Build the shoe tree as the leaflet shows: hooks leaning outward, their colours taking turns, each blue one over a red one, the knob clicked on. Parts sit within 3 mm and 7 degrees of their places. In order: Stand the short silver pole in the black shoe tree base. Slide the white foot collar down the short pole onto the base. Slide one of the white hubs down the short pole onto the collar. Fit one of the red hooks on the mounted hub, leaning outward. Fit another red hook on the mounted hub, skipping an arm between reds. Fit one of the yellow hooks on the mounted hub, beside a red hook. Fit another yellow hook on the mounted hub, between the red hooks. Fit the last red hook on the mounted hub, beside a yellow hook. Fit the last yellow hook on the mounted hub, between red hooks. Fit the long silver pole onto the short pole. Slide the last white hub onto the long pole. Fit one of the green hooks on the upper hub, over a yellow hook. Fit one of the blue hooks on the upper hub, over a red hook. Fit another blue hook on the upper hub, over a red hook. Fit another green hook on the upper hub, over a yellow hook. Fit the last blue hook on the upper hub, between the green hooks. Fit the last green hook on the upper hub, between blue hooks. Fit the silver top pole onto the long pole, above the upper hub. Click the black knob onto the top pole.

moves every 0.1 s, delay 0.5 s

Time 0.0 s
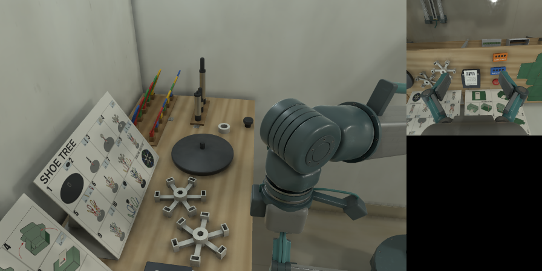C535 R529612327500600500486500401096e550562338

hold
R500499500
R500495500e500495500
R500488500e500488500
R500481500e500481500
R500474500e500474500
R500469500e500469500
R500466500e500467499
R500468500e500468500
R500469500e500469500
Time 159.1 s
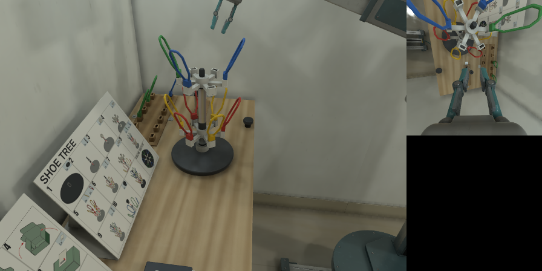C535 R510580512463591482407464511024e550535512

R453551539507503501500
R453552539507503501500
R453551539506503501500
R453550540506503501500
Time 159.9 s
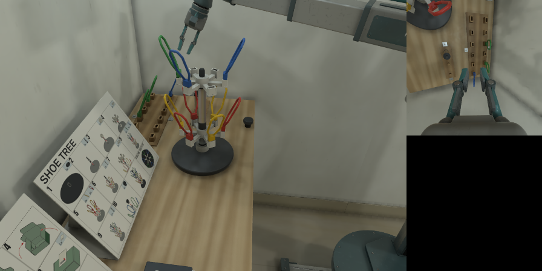C535 R477613543461592497408462512024e521561532

R465539532503501500500
R476530520
R486520510
R494511503
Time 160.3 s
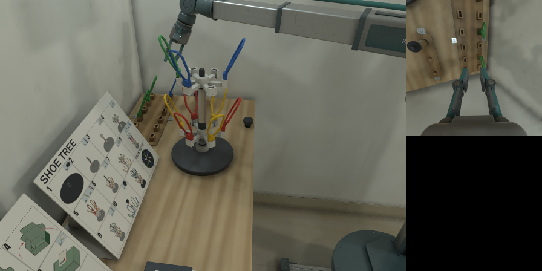C535 R462629557460592503409460513024e506576542

hold
hold
hold
R499503500
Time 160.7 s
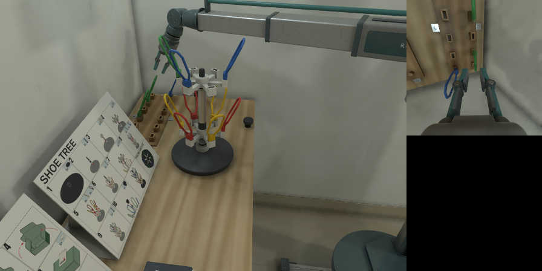C535 R453639565460592505409460513024e497586549

R497507500500501501500
R495512501
R493515501
R492516501500500500500
R492517501
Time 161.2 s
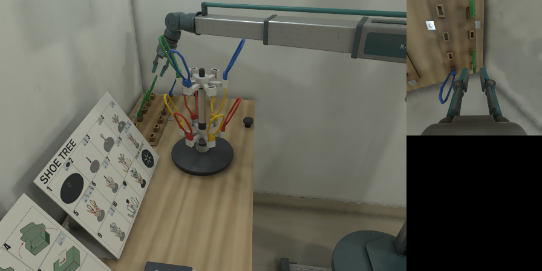C535 R452641565460592506409460513024e496587549

R494514501
R496510501
hold
hold
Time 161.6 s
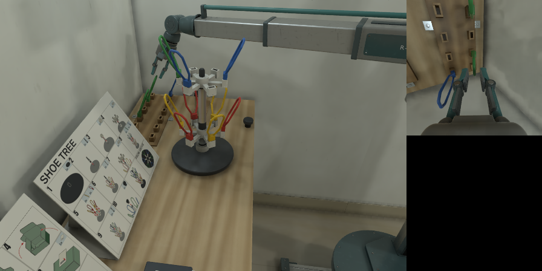C535 R450645566459591506410459514024e495591549

R500500500500500500476
hold
R500500500
hold
